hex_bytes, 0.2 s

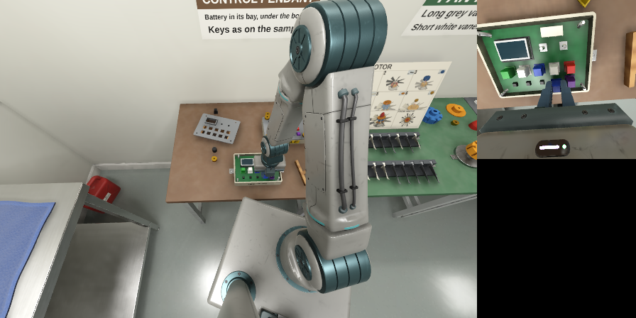R 113 730 321, 0 100 0, 100 0 3, 15. Base. Camera 785, 0 88 47, 100 0 0

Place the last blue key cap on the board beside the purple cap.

8007FF839800800800E5A800800800
